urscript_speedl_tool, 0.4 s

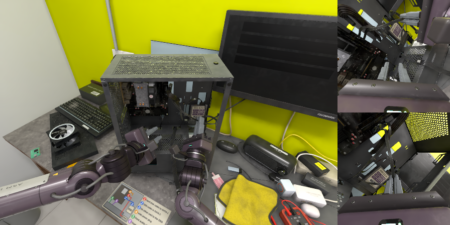R 118 406 470, 22 -38 90, 47 -77 -43, 3. L -46 438 434, 44 29 85, 40 78 -48, 26. Base. Head 0 38. Camera 680, 0 61 79, 100 0 0

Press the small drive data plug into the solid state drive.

speedl(in_tool([0.017, 0.031, -0.019, -0.06, 0.03, 0.01]), a=5) # right
rq_move(255) # right
speedl(in_tool([0.031, 0.012, 0.057, -0.02, 0.04, 0.37]), a=5) # left
rq_move(194) # left
set_base([0.000, 0.000, 0.000])
set_head([0.00, 0.00])
